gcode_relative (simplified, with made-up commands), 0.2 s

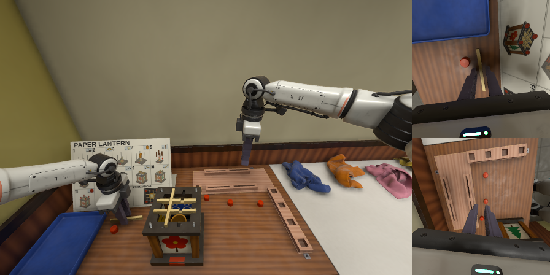R 540 -281 1026, 0 0 -100, -89 45 0, 18. L 572 181 821, 0 0 -100, 99 -16 0, 24. Base. Camera 157 -25 1374, 83 -23 -50, -27 -96 0

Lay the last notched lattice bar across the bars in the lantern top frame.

T2 G91 G1 X-0.1 Y0.2 Z-4.5
